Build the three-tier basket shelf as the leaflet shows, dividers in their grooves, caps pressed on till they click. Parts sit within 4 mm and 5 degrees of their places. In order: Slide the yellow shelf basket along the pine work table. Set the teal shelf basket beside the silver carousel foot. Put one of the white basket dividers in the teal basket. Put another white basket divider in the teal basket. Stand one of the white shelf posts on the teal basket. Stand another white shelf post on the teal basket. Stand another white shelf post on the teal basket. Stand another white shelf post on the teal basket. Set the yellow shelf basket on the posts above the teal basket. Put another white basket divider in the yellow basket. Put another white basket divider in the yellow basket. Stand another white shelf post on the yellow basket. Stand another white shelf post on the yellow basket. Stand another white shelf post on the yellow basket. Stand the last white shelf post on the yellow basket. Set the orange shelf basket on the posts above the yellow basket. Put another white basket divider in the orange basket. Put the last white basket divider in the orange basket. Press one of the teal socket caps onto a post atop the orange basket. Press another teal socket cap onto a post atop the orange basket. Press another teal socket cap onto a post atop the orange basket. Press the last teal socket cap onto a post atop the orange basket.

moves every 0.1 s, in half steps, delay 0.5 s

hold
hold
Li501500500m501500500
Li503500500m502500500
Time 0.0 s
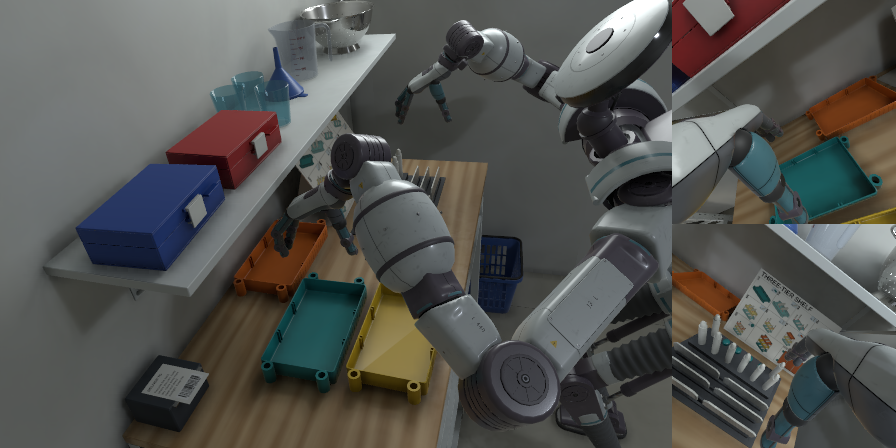C534 R547657625499600499402500522119t521486652i530630654m506630655e656659676 L470657468500600500597500477119t522514652i530370654m506370654e543660373

Li503500500m503500500
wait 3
Li501500500
hold
hold
Ri501500500m501500500
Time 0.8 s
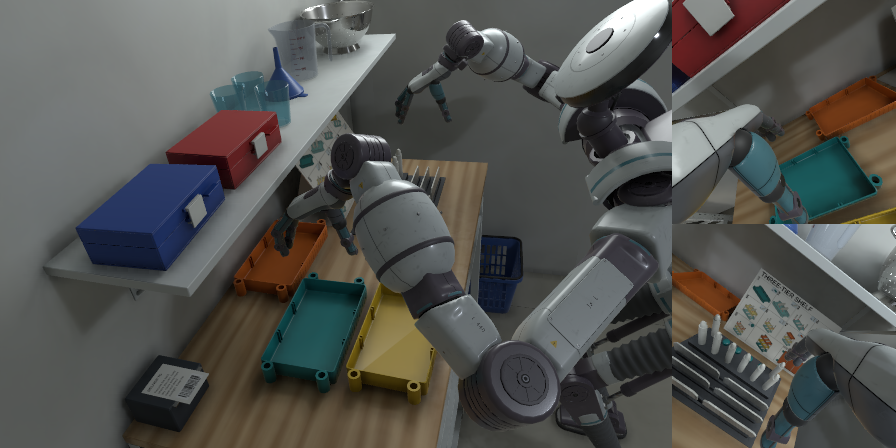C534 R547657625499600499402500522119t521486652i530630654m506630655e656659676 L470657468500600500597500477119t522514652i534371654m509370654e543660373

Ri503500500m502500500
Rm503500500
Ri502501500
hold
Ri501500500
hold
Ri500497501 Li500501500
Rt500503501i500494501m500496500 Lt500497501i500507501m500504500
R500498500t500507501i500491501m500493500 L500498500t500493501i500510501m500507500
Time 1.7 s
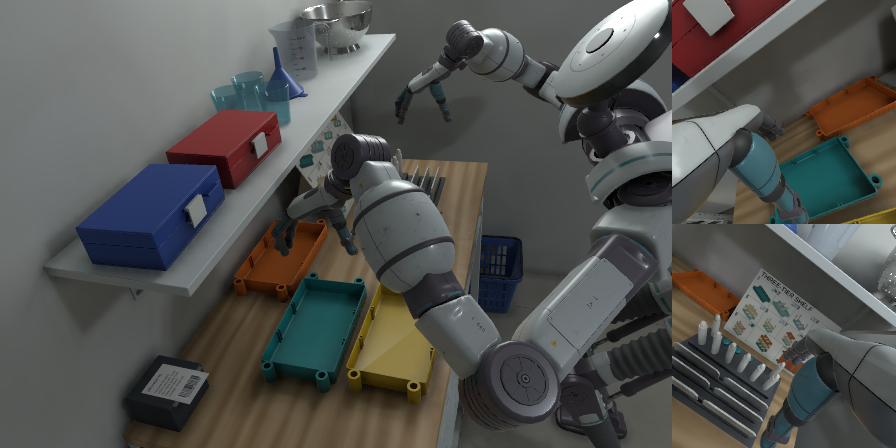C534 R547657625499600499402500522119t521486652i534630654m509630655e656659676 L470657468500600500597500477119t522514652i534371654m509370654e543660373

Rt500510501i500490500m500490500 Lt500490501i500511500m500510500
R500498500t500510501i500490500m500490500 L500498500t500489500i500510500m500511500
Rt500510500i500490500m500489500 Lt500490500i500510500m500511500
Rt500510500i500490500m500489500 Lt500490500i500510500m500511500
Rt500510500i500490500m500489500 Lt500490500i500510500m500510500
Rt500510500i500490500m500489500 Lt500489500i500510500m500510500
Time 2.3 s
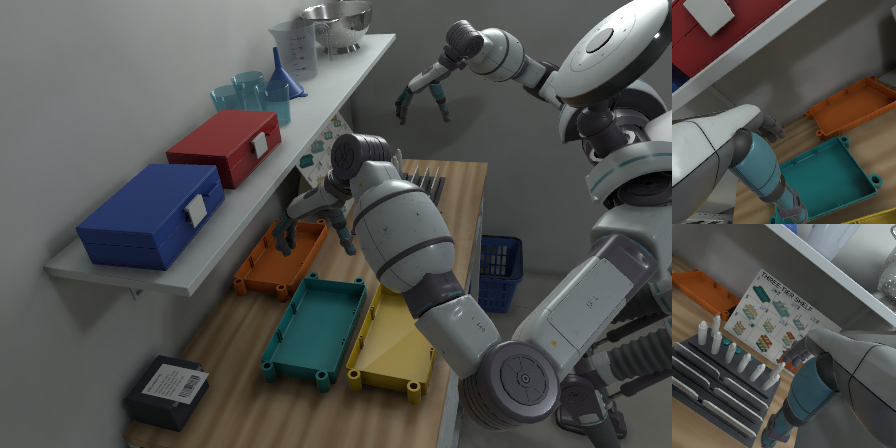C534 R547657625499600499402500522107t522494653i533619655m509623654e656659676 L470656468500600500597500477107t522506653i534382655m509377654e543660374

Rt500510500i500489500m500489500 Lt500489500i500511500m500511500
Rt500510500i500489500m500489500 Lt500489500i500511500m500511500 B497500503
Rt500509500i500489500m500489500 Lt500490500i500511500m500511500 B487499512
Rt500509500i500489500m500489500 Lt500491500i500511500m500511500 B471497527
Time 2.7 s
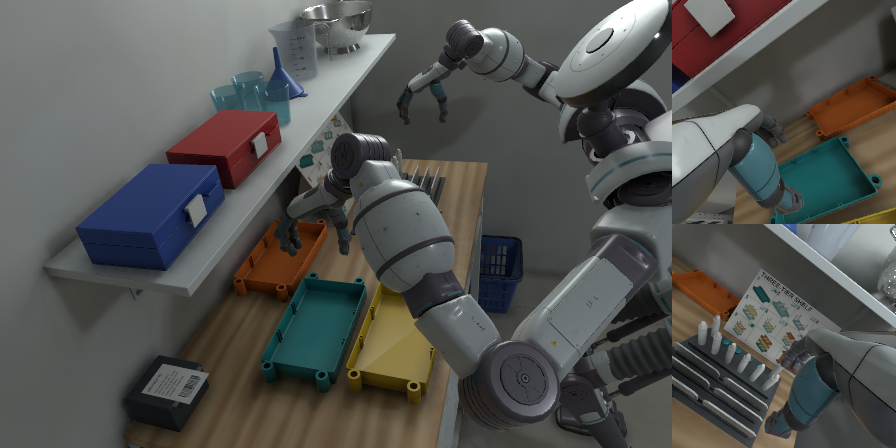C534 R547657625499600499402500522081t522506653i533606655m509609654e656659676 L470656468500600500597500477080t522494653i534395655m509391654e543660374

Rt500509500i500489500m500490500 Lt500491500i500511500m500511500 B455495542
Rt500510500i500489500m500490500 Lt500491500i500505500m500511500 B444494552
Rt500510500i500494500m500489500 Lt500490500i500505500m500506500 B439493557
Rt500511500i500494500m500493500 Lt500490500i500504500m500505500 B440493556
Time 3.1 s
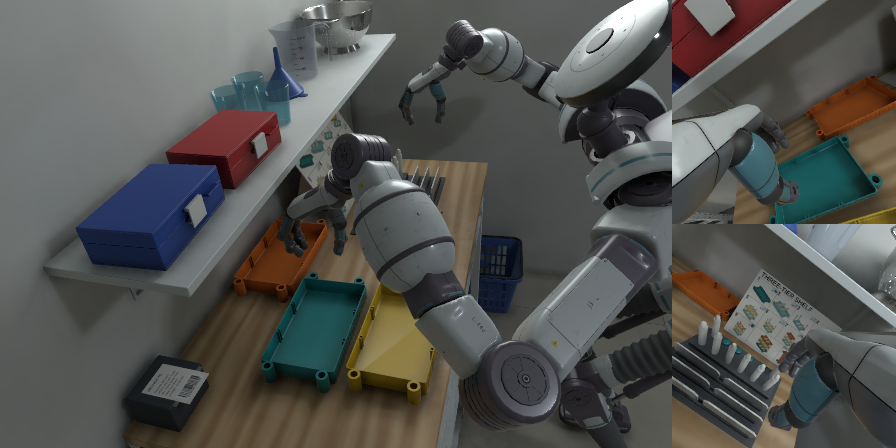C534 R546657623500600499402500521055t521518654i533592655m509595655e656659675 L471657466500600500598500478053t522480653i534408655m509405654e546660372

Rt500511500i500495500m500495500 Lt500499499m500502499 B447493550
Rt500502499i500497499m500498499 Lt501489497i499508498m500508498 B459495539
Rt501511497i499492498m500492498 Lt499499500i500501500m500502500 B474497525
Rt500503500i500499500m500498500 Lt500496500i500502500m500501500
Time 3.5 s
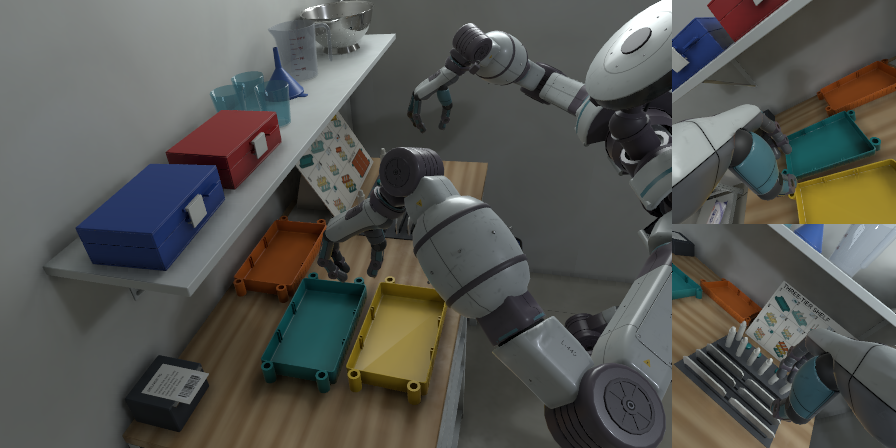C534 R553657604500600499400500508030t521530654i533579655m509582655e653659670 L499656438500600500600500492031t522469653i534418655m509418655e584660355

Rt500506498i500498499m500498499 Lt499505501i500497501m500498501
Rt499496501i501503501m500502501 Lt500501501
Rt499498501i501503501m500502501 Li500498500
Ri500502501m500501501
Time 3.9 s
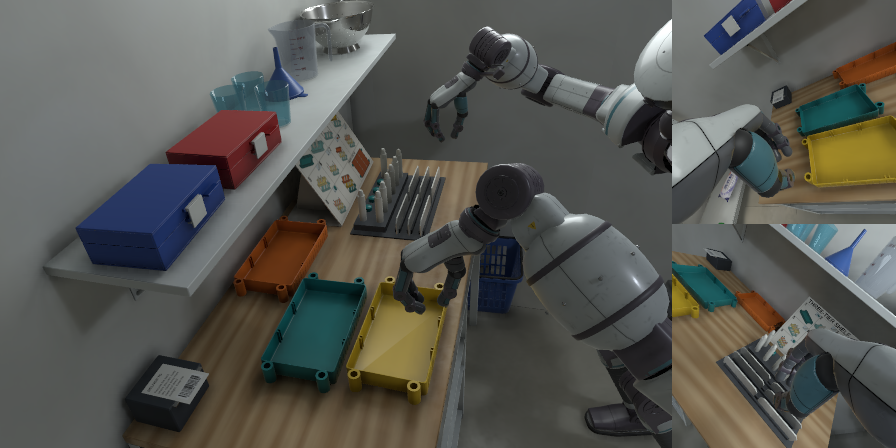C534 R560656589499600499400499496015t522539653i533574654m509575654e651659666 L526655417499600500600501503015t522460652i533425654m509424653e619660345

Lt500499500
hold
hold
hold
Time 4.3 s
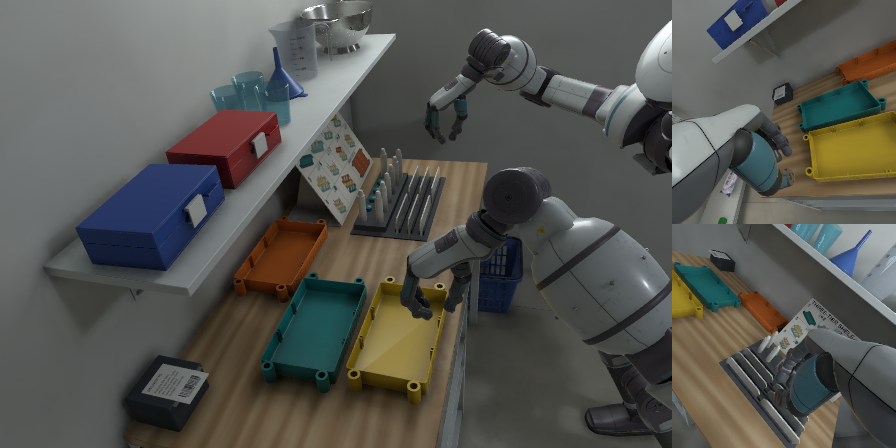C534 R558657588500600499400500496013t521541653i534574655m509575654e651659666 L524657417500600500600500503021t521463653i533422655m509422654e619660345

hold
hold
R500496500 L500494500
R500486500e504482501 L500484500e493502508
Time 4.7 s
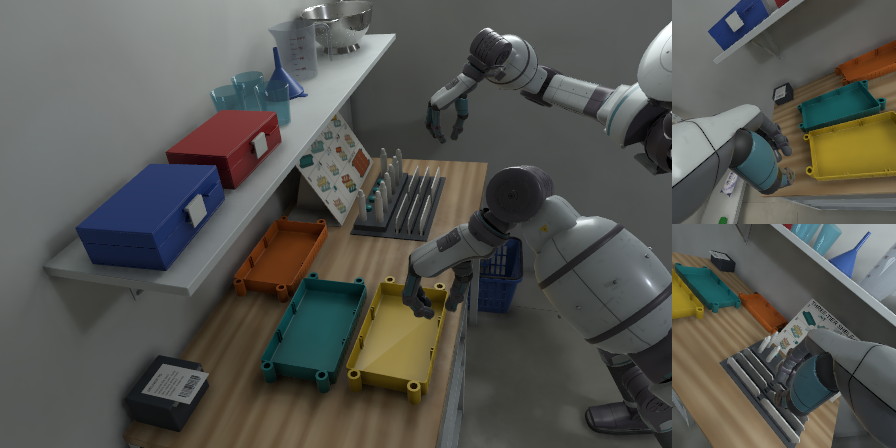C534 R559657588500600499400500496013t521541653i533575655m509575654e651659666 L525656417500600500600500503020t522462653i533422654m509422654e620660345

R500472500e506466502 L500472500e491498514
R502458501e506454500 L502460501e492488516
R502450501e501456498 L502450501e492476516
R502440501499500502500e495454496 L500440500499500502500e490468518
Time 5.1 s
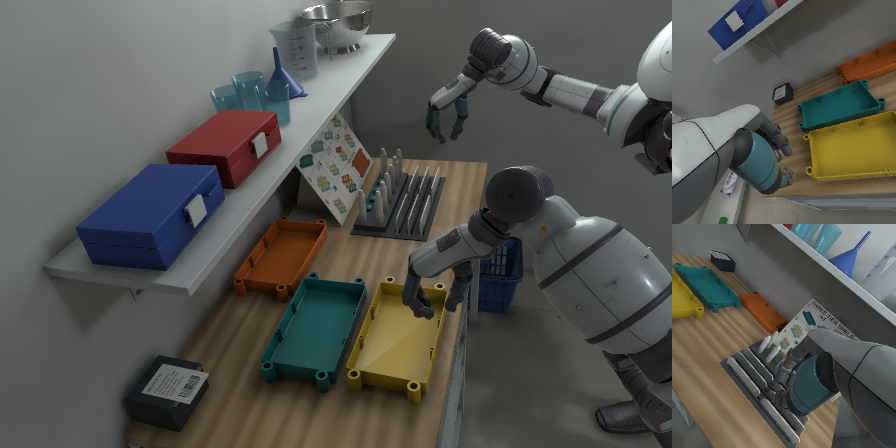C534 R559657588500600499400500496013t521541653i533575655m509575654e651659666 L525656417500600500600500503020t522462653i533422654m509422654e619660345

R500442500e493458496 L500444500e490468516
R500450500e495458496 L500450500e494468513
R500456500e497460497 L500454500e494466511
R500458500e499460497 L500456500e497466509
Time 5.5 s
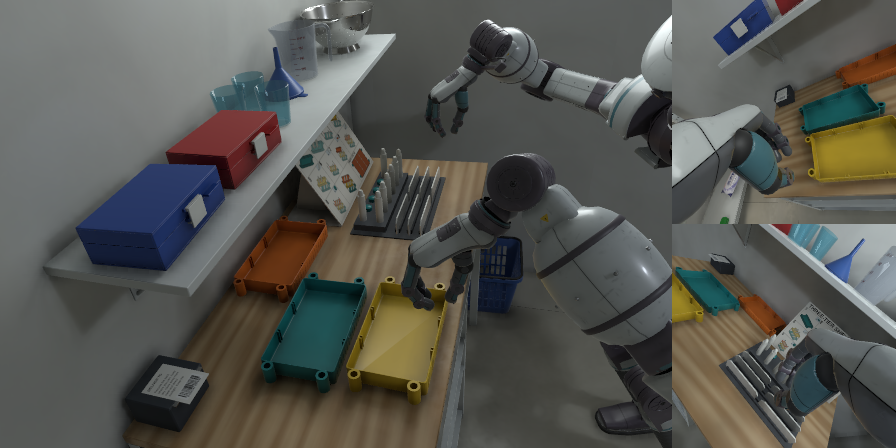C534 R559649588500600499400500496013t521541653i533575655m509575654e651651666 L525648417499600500600501503020t522462653i533422654m509422654e618657348

R500456500e499458497 L500456500e497466509
R500454500e499458497 L500456500e497464509
R500456500e501458498 L500456500e499464508
R500454500e501456498 L500452500e499462508
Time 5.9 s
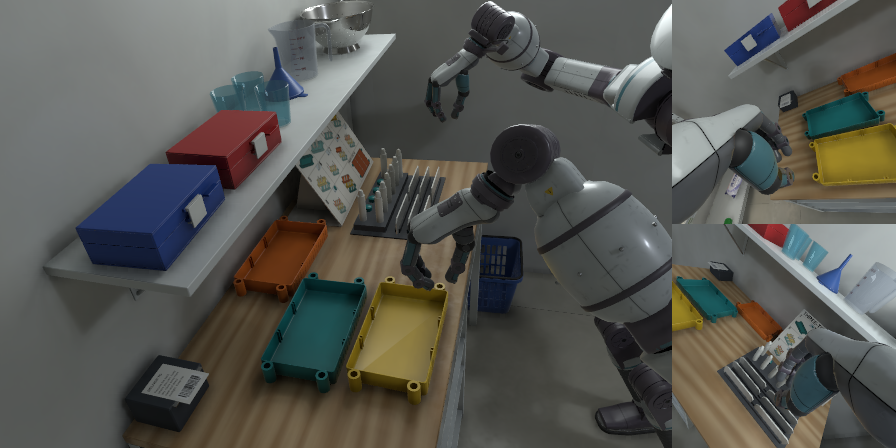C534 R559638588499600499400499496013t521541653i533575655m509575654e650643665 L525637417499600500600501503020t522462653i533422654m509422654e616651350

R500452500e499454497 L500452500e497462509
R500456500e501456498 L500456500e497464509
R498458499e501458498 L499458502e499466508
R498458499e503456499 L500458500e499464508
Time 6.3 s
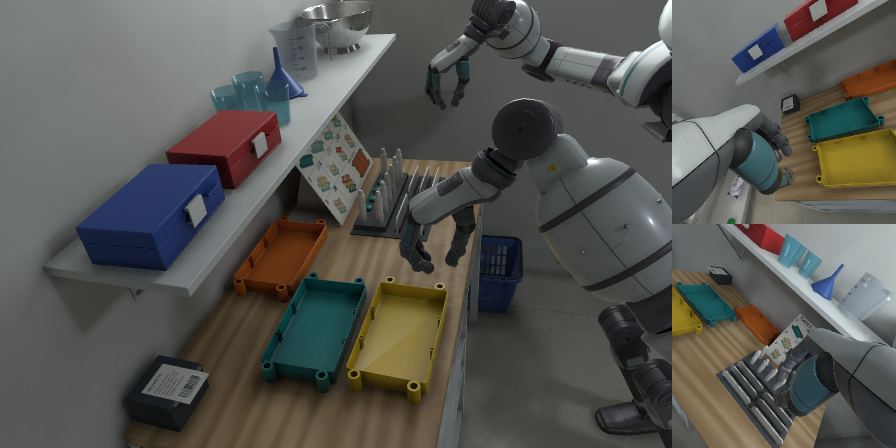C534 R559629588499600499400499496013t521541653i533575655m509575654e650635665 L525628417499600500600501503020t522462653i533422654m509422654e616644352

R500458500e503458499 L500460500e501466509
R502462501e506456500 L500464500e501468511
R500470500e510456501 L500470500e503472510
R497480501e512460502 L498482499e505480510
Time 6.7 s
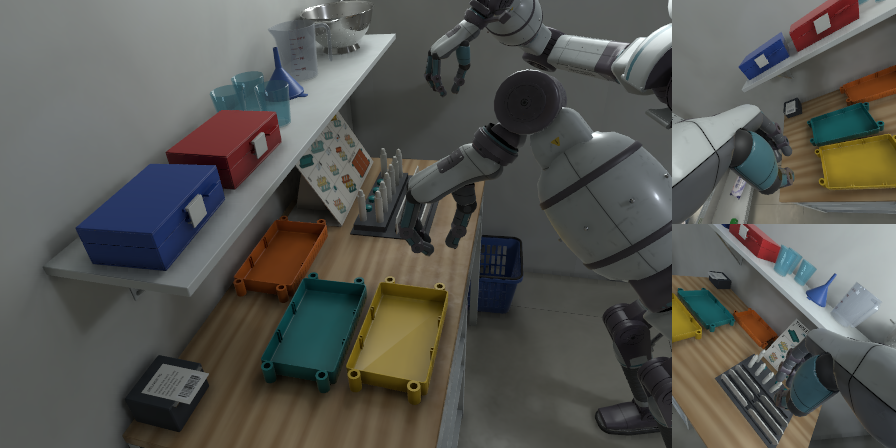C534 R559620588499600499400499496013t521541653i533575655m509575654e650626664 L525619417499600500600501503020t522462653i533422654m509422654e615637354

R498494499501500498500e508478501 L498498499501500498500e501498511
R500500500e504494501
hold
hold
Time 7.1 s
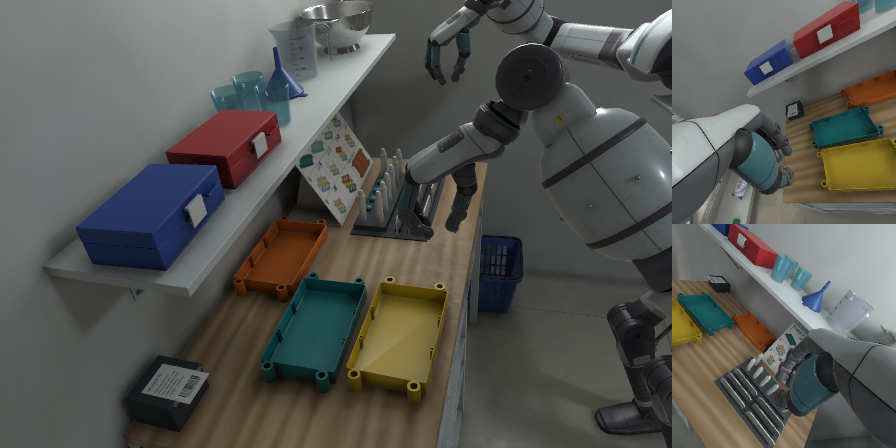C534 R559613588499600499400499496013t521541653i533575655m509575654e651618664 L525611417499600500600501503020t522462653i533422654m509422654e616630356

R500496500
hold
Le504488495
Le513468479
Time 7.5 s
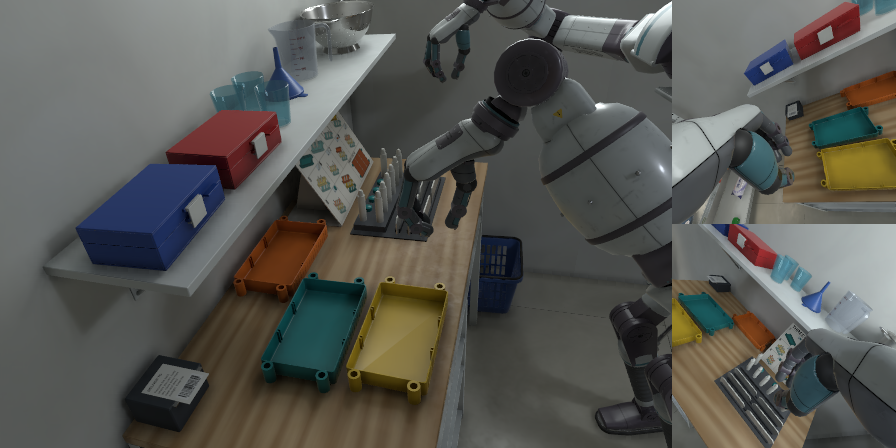C534 R559612588500600499400500496013t521541653i533575655m509575654e652615664 L525612417500600501600500503020t522462653i533422654m509422654e616630357

Le524450466
Le527444465
Le526444469
L500498500e524444472
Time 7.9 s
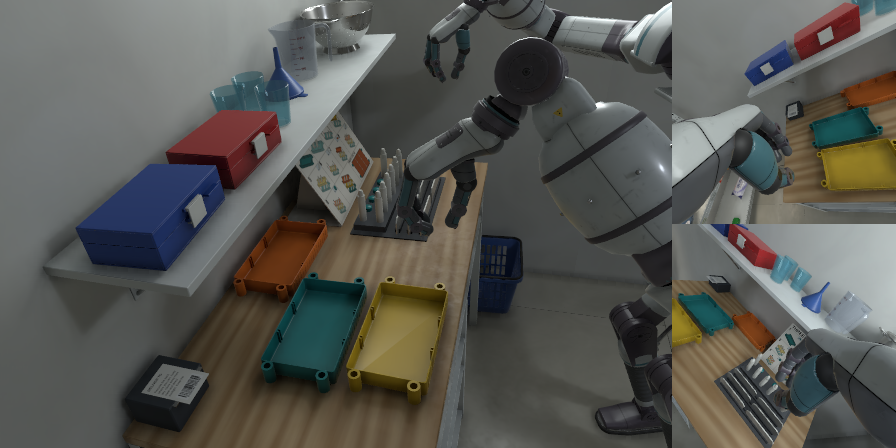C534 R559612588500600499400500496013t521541653i533575655m509575654e652615664 L525611417500600500600500503020t522462653i533422654m509422654e616630357

Le526446473
Le525446477
Le524452479
hold
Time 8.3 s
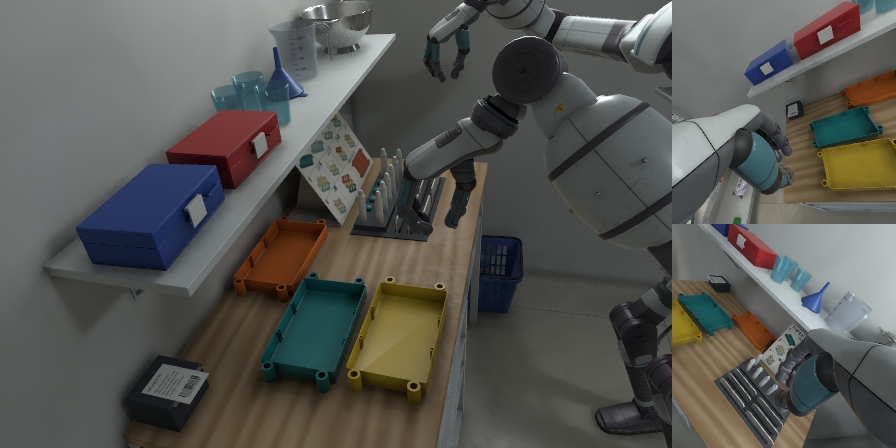C534 R559612588500600499400500496013t521541653i533575655m509575654e652615664 L525611417500600500600500503020t522462653i533422654m509422654e621619350

hold
L500500500
hold
hold
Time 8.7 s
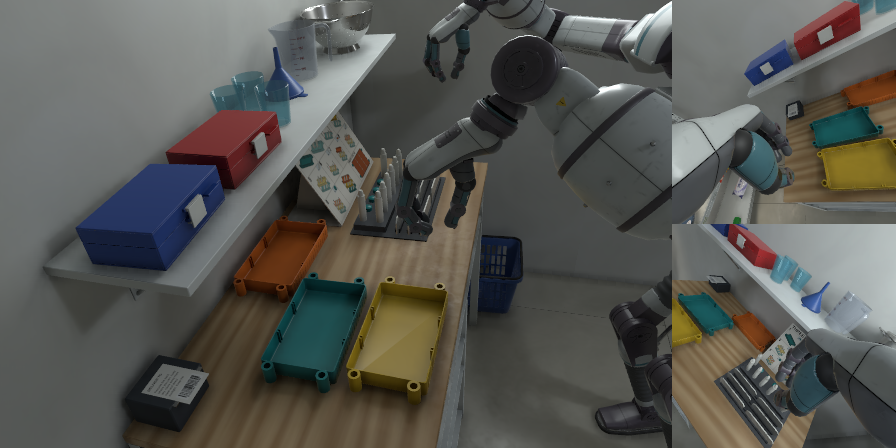C534 R559612588500600499400500496013t521541653i533575655m509575654e652615664 L525611417500600500600500503020t522462653i533422654m509422654e625609346

hold
hold
R501500498
R499502496496502499500
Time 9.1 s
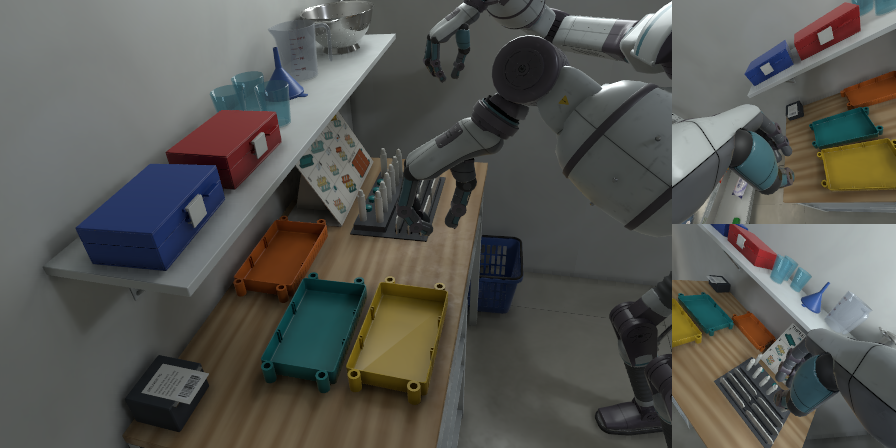C534 R559612588500600499400500496013t521541653i533575655m509575654e652615664 L525611417500600500600500503020t522462653i533422654m509422654e626608345

R499504491494504500500
R499508489492504499500
R499510485488506498500
R500512481486506497500e506498502
R500512477482508496500e508496503
R500514475480510495500e509496503
R500516470477512494500e508500503
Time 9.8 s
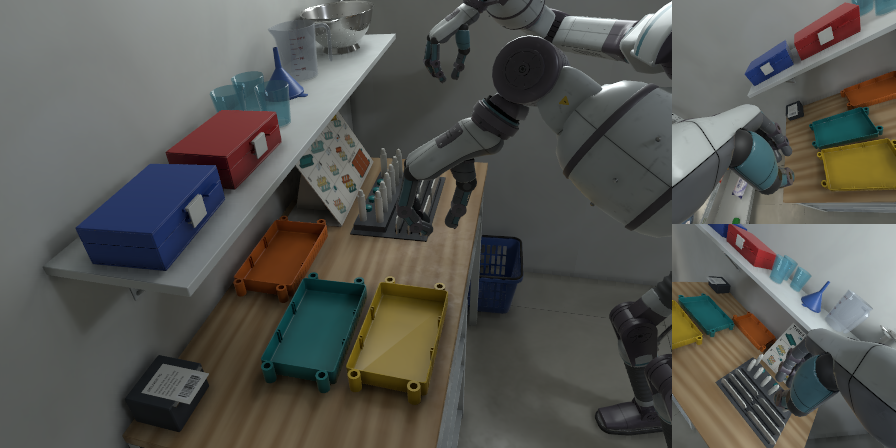C534 R558612587500600496400500498013t521541653i533575655m509575654e652615664 L525611417500600500600500503020t522462653i533422654m509422654e626608345

R501518466475514493500e508504503
R500518464471516492500e511502504
R501518460469518492500e513498505
R502520458466520488500e513498505
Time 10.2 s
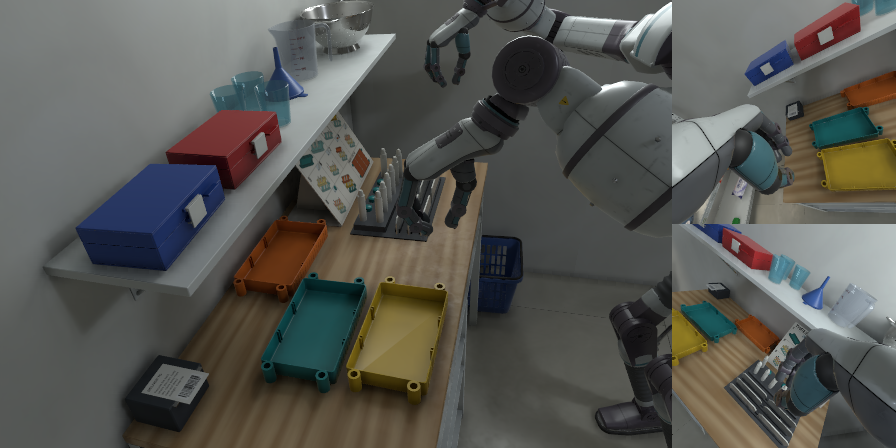C534 R558615583502599486400502503013t521541653i533575655m509575654e653615664 L525611417500600500600500503020t522462653i533422654m509422654e626608345

R504518457464520488500e515500505
R504518457463522485500e515500505
R504520457460524482500e514500503
R503516454458528479500e513498505
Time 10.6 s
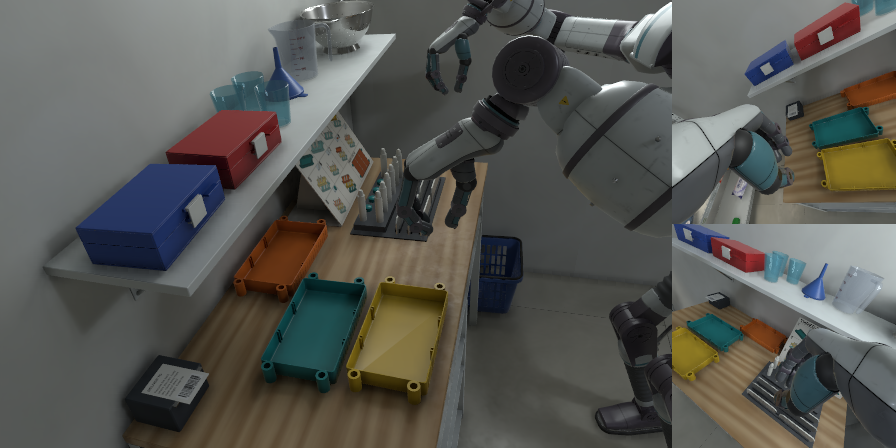C534 R558618575504595468401509512013t521541653i533575655m509575654e655616665 L525611417500600500600500503020t522462653i533422654m509422654e626608345

R505518455455530476500e514498503
R505516455454530474500e514498503
R504516457453532471500e516498503
R505516461452534467500e516496503
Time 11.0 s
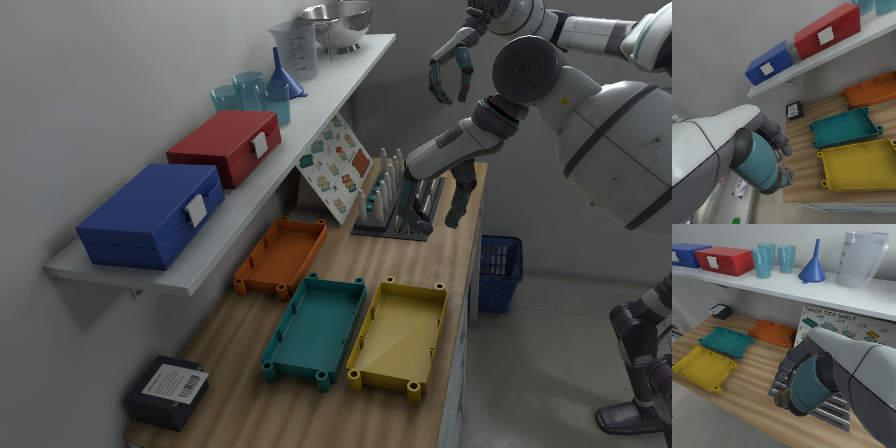C534 R559621565506583445405522522013t521541653i533575655m509575654e657616665 L525611417500600500600500503020t522462653i533422654m509422654e626608345

R504516463451536464500e516496503
R503514465452536460500e515494505
R503514467451538458500
R501514473450540453500
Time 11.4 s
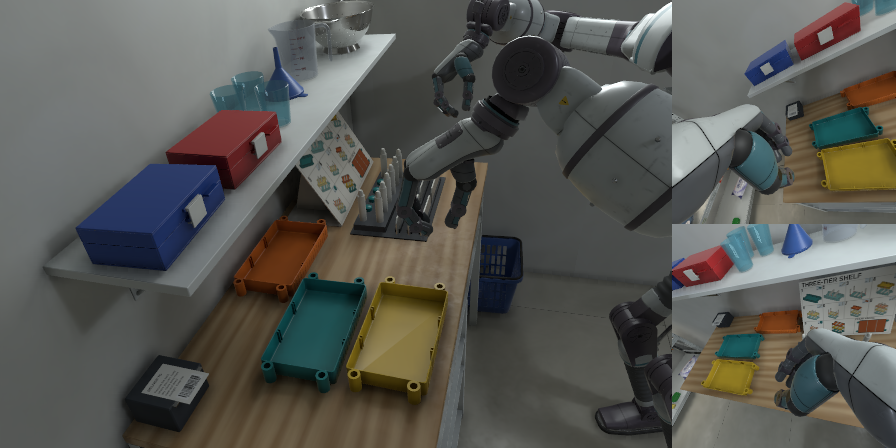C534 R560624555505561421416546530013t521541653i533575655m509575654e659616666 L525611417500600500600500503020t522462653i533422654m509422654e626608345

R500516475447540450500
R500514477446540448500
R499510478445542445500
R496504480442542442500
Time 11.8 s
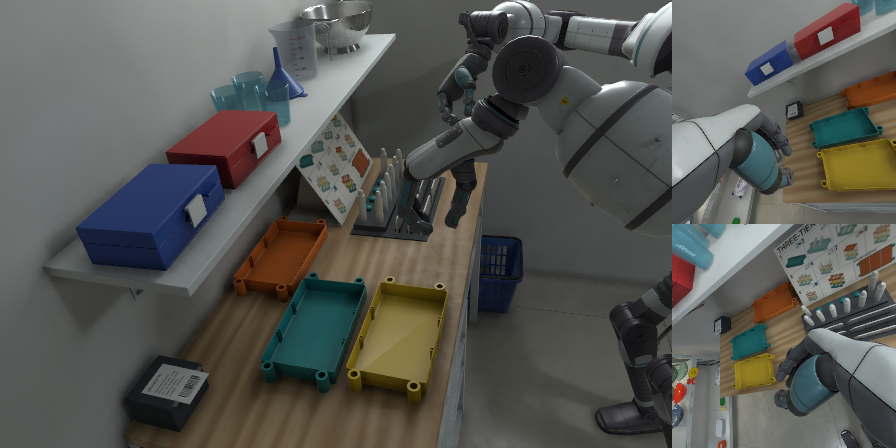C534 R560625547496532405439575528013t521541653i533575655m509575654e662615667 L525611417500600500600500503020t522462653i533422654m509422654e626608345

R490494480434542439500e509494503
R483480482425542436500e506494502
R474462483418542436500e500502500
R466446488414540441500e494510498
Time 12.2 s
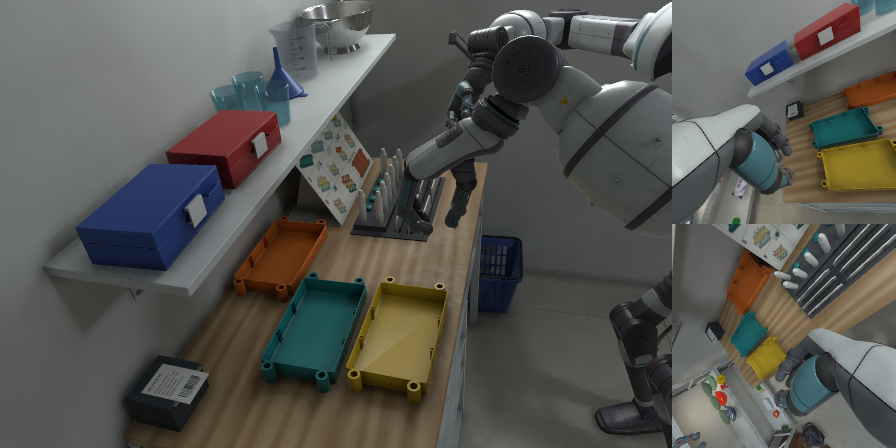C534 R559627542474500404475597507013t521541653i533575655m509575654e665615668 L525611417500600500600500503020t522462653i533422654m509422654e626608345

R460436495414536447500e487514495
R453434507417534452500
R450436517420534456500
R447446524424534457500
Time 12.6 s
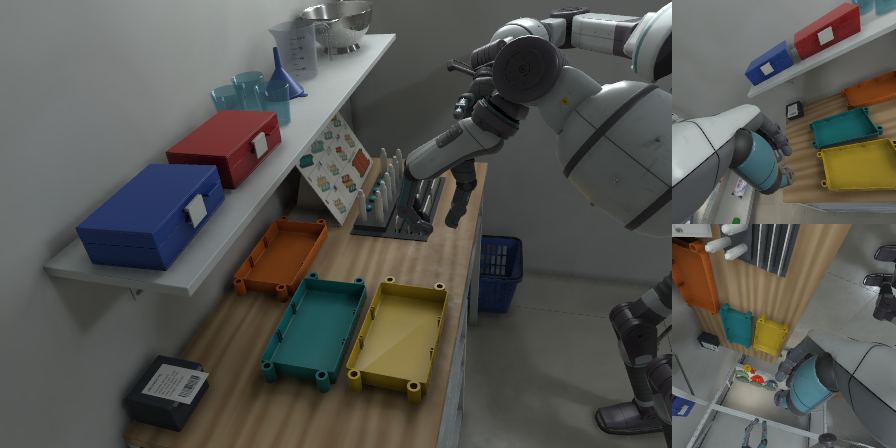C534 R555623539442475423512592462013t521541653i533575655m509575654e666615668 L525611417500600500600500503020t522462653i533422654m509422654e626608345

R447458531426534458500
R448476535428534456500
R453494539431534455500
R457506540435534455500
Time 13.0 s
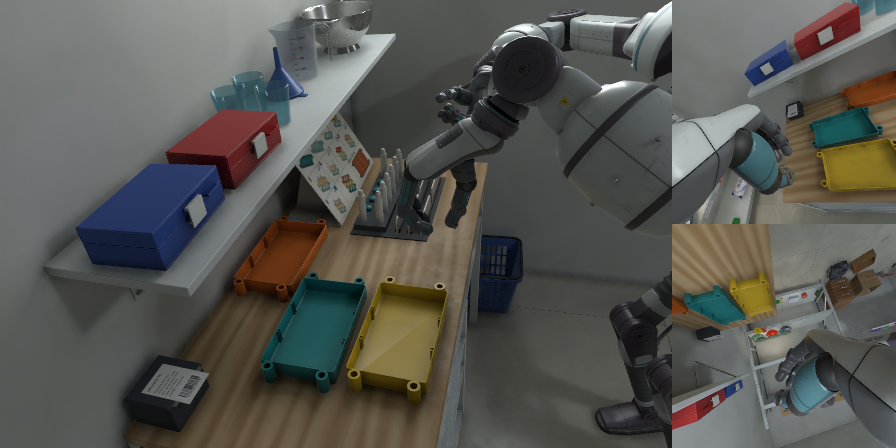C534 R545611541415466459522547415013t521541653i533575655m509575654e663617667 L525611417500600500600500503020t522462653i533422654m509422654e626608345

R463522540438534453500e475518492
R472534539442534455500e474512489
R479544537446534454500e477510492
R486552533450534455500e474508489
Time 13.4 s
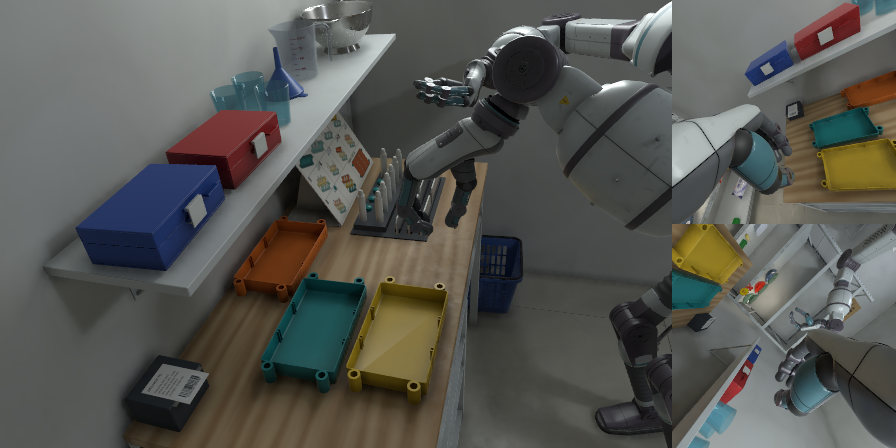C534 R534605549401484495506493400013t521541653i533575655m509575654e658620665 L525611417500600500600500503020t522462653i533422654m509422654e626608345

R495560528454534455500e472508488
R502566524458534456500e472508488
R508572520461532455500e474510489
R513574517462534455500e474510491
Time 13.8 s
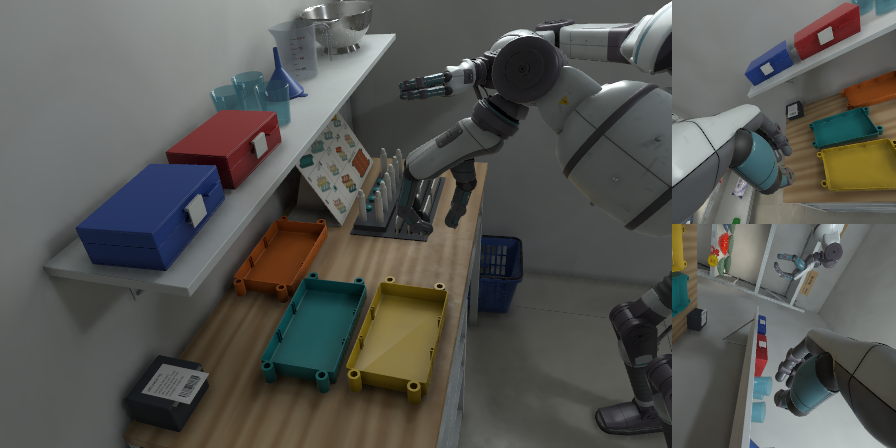C534 R527612558403519518476455414013t521541653i533575655m509575654e654623664 L525611417500600500600500503020t522462653i533422654m509422654e626608345

R520574515464534456500e474510489
R526576511464534456500e475512487
R529578508466534457500e477514488
R532576507467536459500e475514485
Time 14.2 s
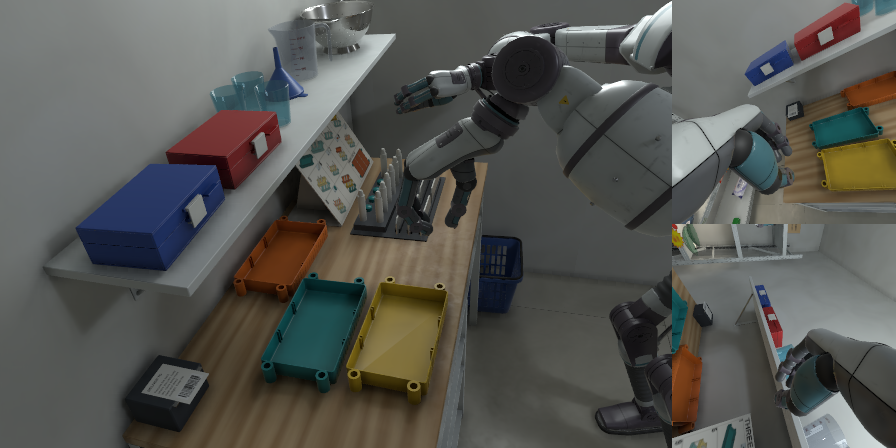C534 R527626564420554526443443441013t521541653i533575655m509575654e649624662 L525611417500600500600500503020t522462653i533422654m509422654e626608345

R532576505469536460500e477516486
R534568501472534463500e479518487
R532560500476530466500e483516488
R530554500480528472500e485516488
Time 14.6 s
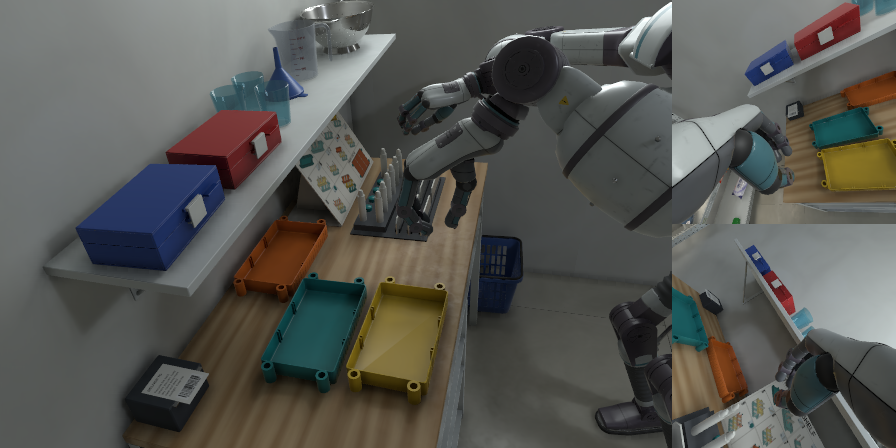C534 R533643567446581523417453471013t521541653i533575655m509575654e645626660 L525611417500600500600500503020t522462653i533422654m509422654e626608345

R526546498483526475500e485514488
R524540498486524478500e487514489
R520532498489520482500e488510492
R518528498493518485500
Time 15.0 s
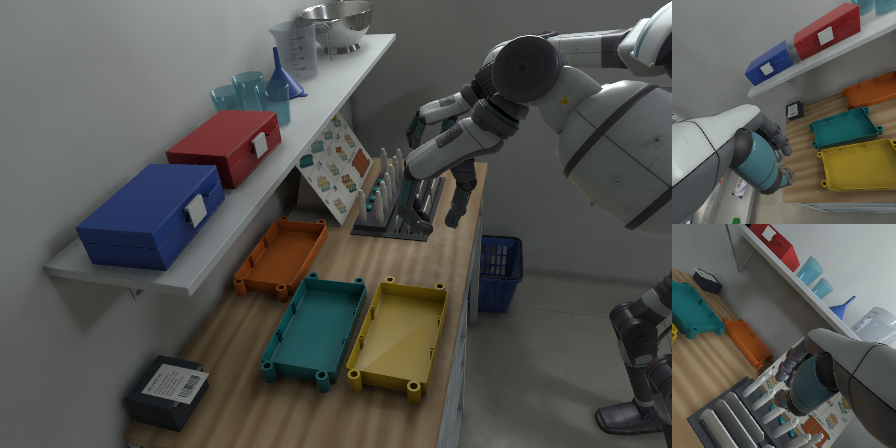C534 R541658567474595513404473501013t521541653i533575655m509575654e642629658 L525611417500600500600500503020t522462653i533422654m509422654e626608345

R515520499494514487500
R511514499494510492500
R508510501496508494500
hold
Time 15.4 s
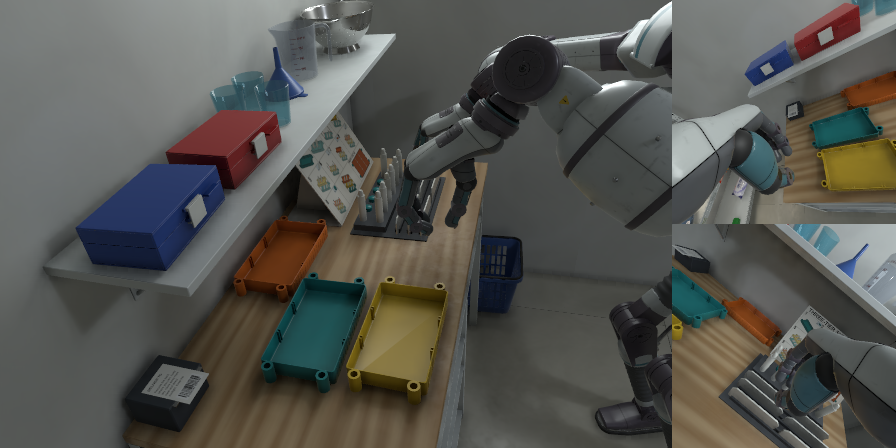C534 R547668567491600504402490520013t521541653i533575655m509575654e640632656 L525611417500600500600500503020t522462653i533422654m509422654e626608345

R502502501501502498500
hold
hold
R498502499 L500502500
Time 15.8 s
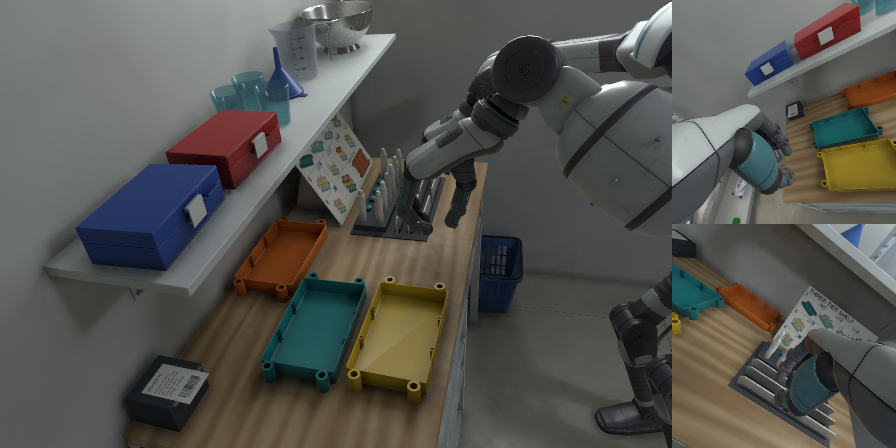C534 R550672566499600500404499529013t521541653i533575655m509575654e639633655 L525611417500600500600500503020t522462653i533422654m509422654e626608345

R493512502 L501512504499502502500
R484526505 L502528511499504504500
R471546511 L504550518500506506500e521518488
R460560512 L504570525502508507500
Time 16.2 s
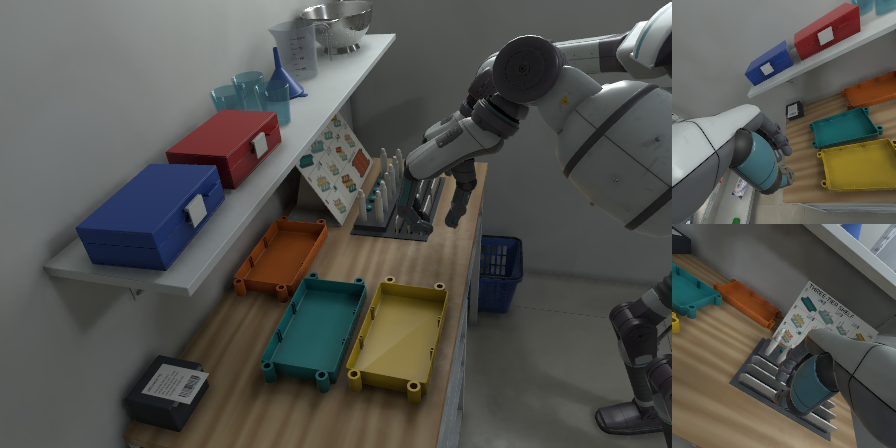C534 R551672566500600500405500530013t521541653i533575655m509575654e639634655 L525611417500600500600500503020t522462653i533422654m509422654e626608345

R458568513 L506588532503510510500
R461566510 L508600539502512511500
R474554508 L510606539502514513500
R488538504e503506499 L510608539502514513500e534540488
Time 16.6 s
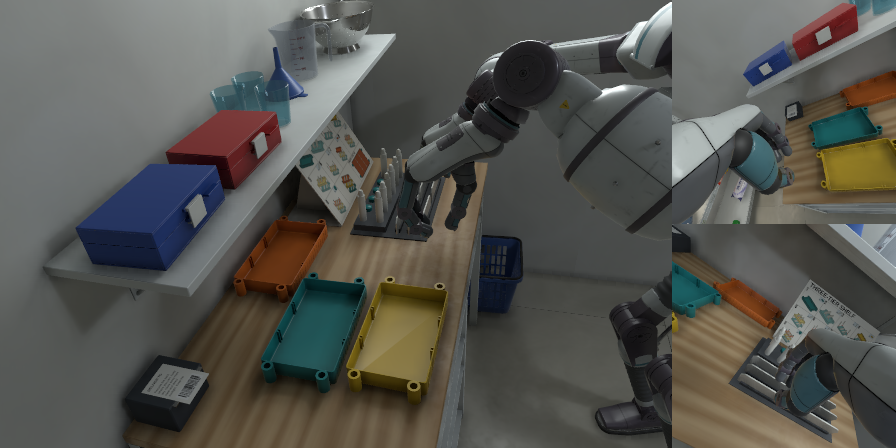C534 R548675567500600500405500530013t521541653i533575655m509575654e639635654 L525615419498600500600502502020t522462653i533422654m509422654e628610344

R497520501 L510608537504514514500e533538490
L510606539504514514500e530540493
L510608539504514514500
L506606538502514513500
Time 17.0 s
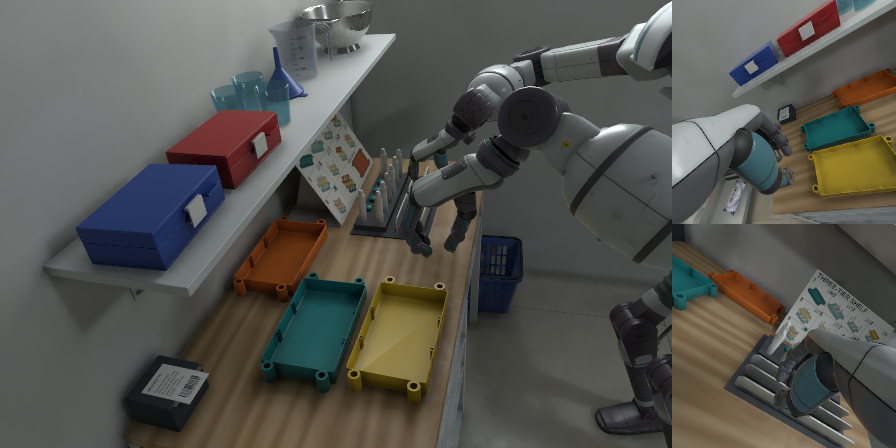C534 R540689569501600500405501530013t521541653i533575655m509575654e638640652 L526632425491600501599509494020t522462653i533422654m509422654e633618342

L508610539502514513500
L507608541502514513500
L510608539502514513500e516548508
L508604539502512513500e516548508
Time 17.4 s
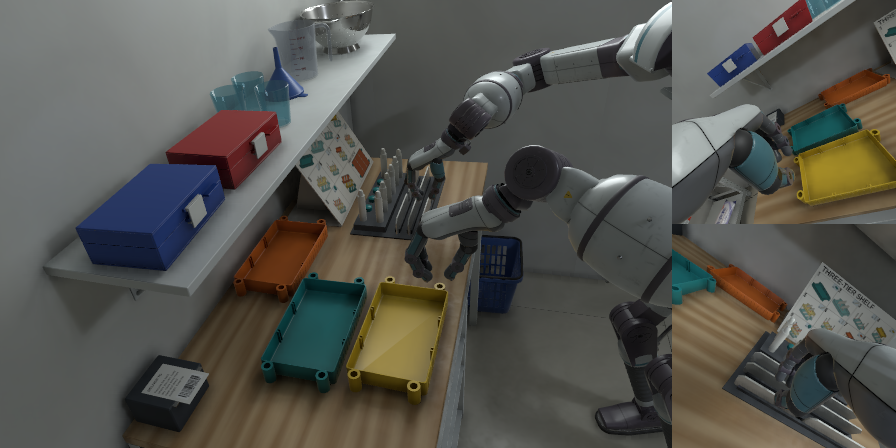C534 R540692570500600500405500530013t521541653i533575655m509575654e638640652 L528654433483598504597518485020t522462653i533422654m509422654e639626341

L508592532502510511500
L505580527503510510500
L503558516
L502540507
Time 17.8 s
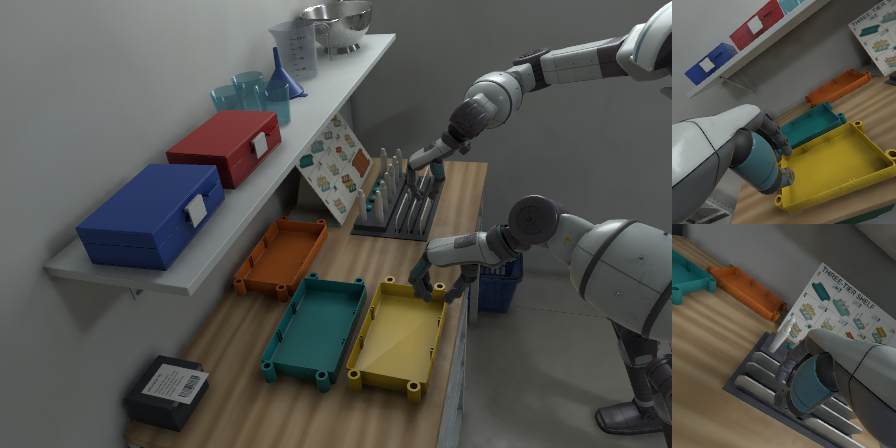C534 R540692570500600500405500530013t521541653i533575655m509575654e638640652 L529675441475596507593526476020t522462653i533422654m509422654e642637342

L501520503
hold
hold
hold
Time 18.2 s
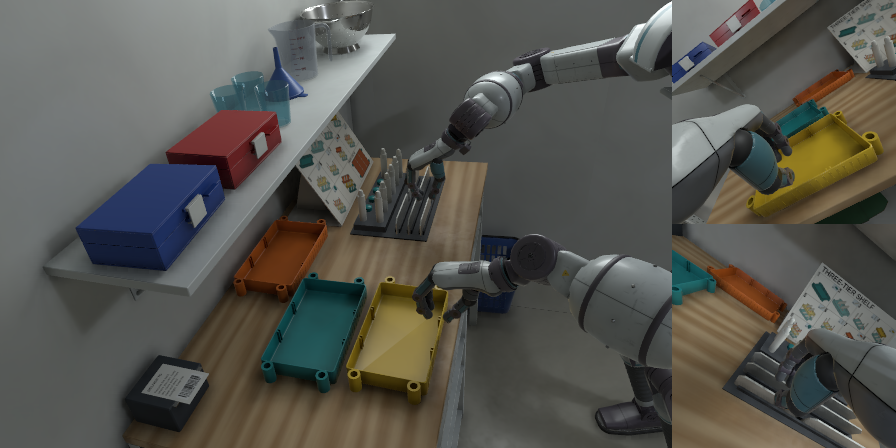C534 R540692570500600500405500530013t521541653i533575655m509575654e638640652 L530693448468594510589533470020t522462653i533422654m509422654e645645344

L499514502
L498528506
L497544508
L498546506501500503500
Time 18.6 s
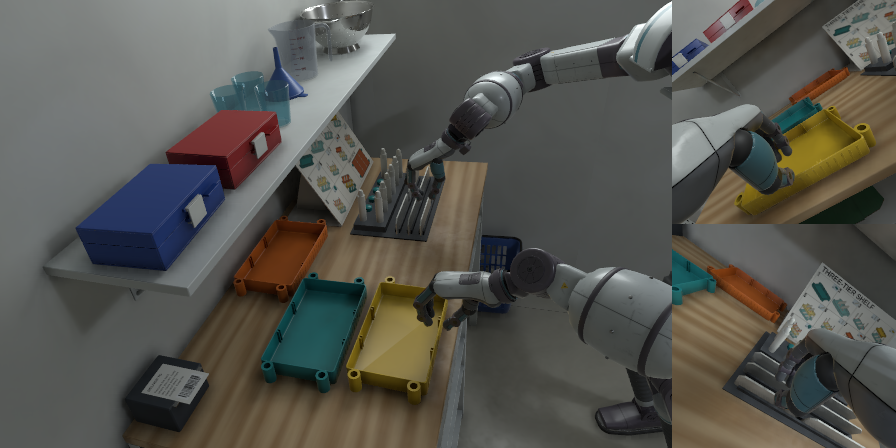C534 R540692570500600500405500530013t521541653i533575655m509575654e638640652 L530696448468594511589534470020t522462653i533422654m509422654e645647345

L501548504e504520508
L501542503t500498500i500501500m500501500
L498534499t500495500i500504500m500505500
L500530500t500495500
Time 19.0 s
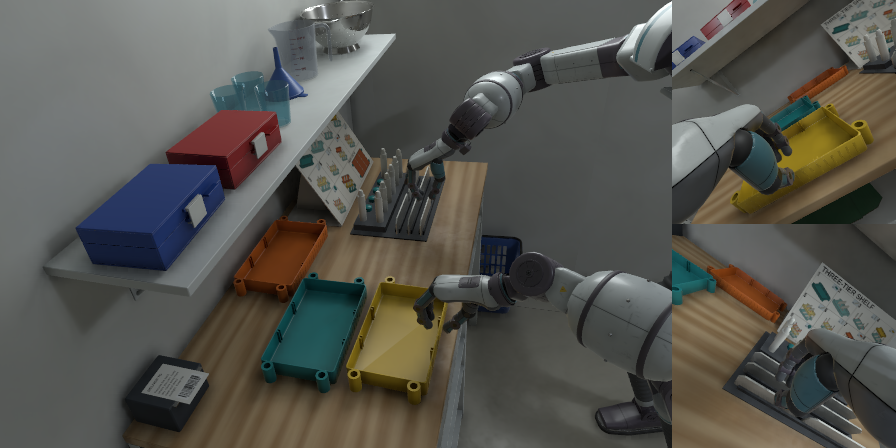C534 R540692570500600500405500530013t521541653i533575655m509575654e638640652 L530701449468594511589534470020t522462653i533422654m509422654e645649346

L500518500t500495500i500505500m500505500
Lt500495500i500505500m500505500
Lt500495500i500505500m500505500
Lt500498500i500505500m500505500
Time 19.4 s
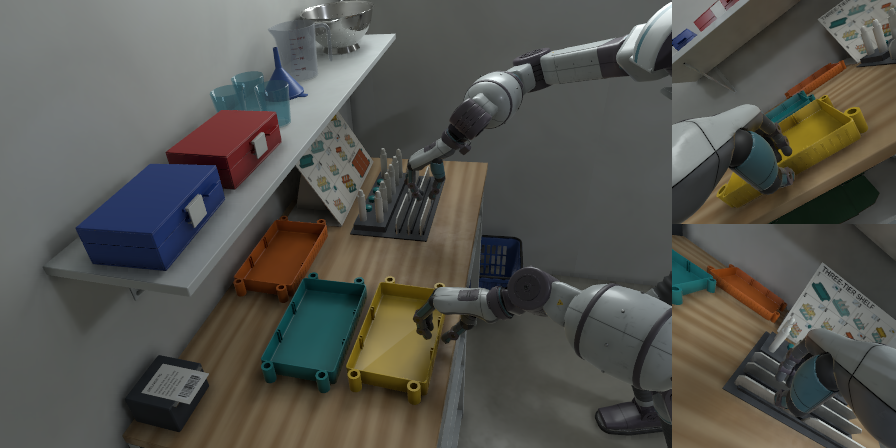C534 R540692570500600500405500530013t521541653i533575655m509575654e638640652 L530710450467594511589535470017t522460653i533423655m509423654e646653348

Lt500501500i500505500m500505500
Li500505500m501500500
Lt500492498i499502499m500502499
Lt501484495i499503498m499504497
